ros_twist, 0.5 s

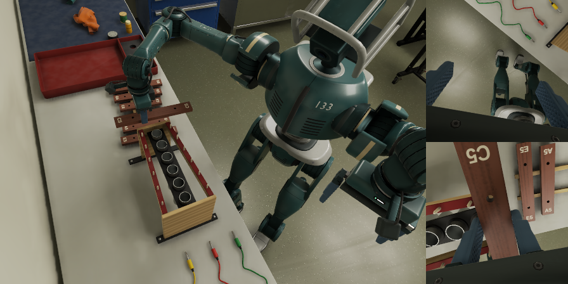R 374 -414 255, 0 -1 -100, -46 -89 1, 37. L 401 249 523, 0 0 -100, 0 -100 0, 110. Base. Camera 776 146 1029, -50 -32 -80, -65 76 10

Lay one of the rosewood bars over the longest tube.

right_twist: {linear: {x: 0.125, y: 0.255, z: 0.053}, angular: {x: 0.01, y: -0.01, z: 0.05}}
right_gripper: {position: 0.028}
left_twist: {linear: {x: 0.000, y: 0.000, z: 0.000}, angular: {x: 0.00, y: 0.00, z: 0.00}}
left_gripper: {position: 0.110}
cmd_vel: {linear: {x: 0.000, y: 0.000}, angular: {z: 0.000}}
